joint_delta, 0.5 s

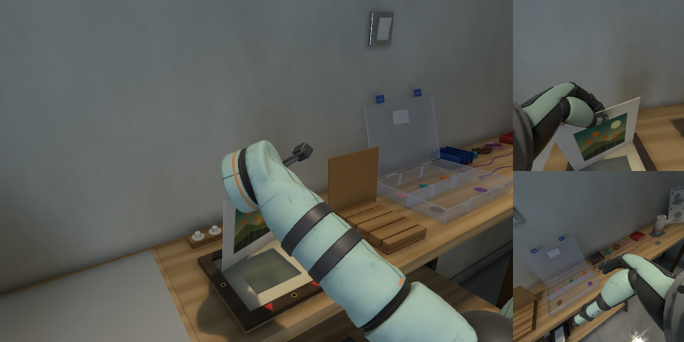R joints 112 80 -32 143 -119 104 -65, 376 -83 347, 23 78 -58, 88 -42 -22, 81, tips 13 -10 103, 18 89 104, 3 90 105. L joints -8 65 63 80 115 -78 32, 407 686 166, 54 -39 -74, -77 -59 -24, 0, tips 13 -36 104, 17 -46 105, 3 -45 105. Torso joints 136. Base. Camera -120 747 413, 92 -11 -37, -13 -99 -5

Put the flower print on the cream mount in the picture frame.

R500500501500501500500500 L607544458309652372307500t501490497i500507498m501505498 B500500500
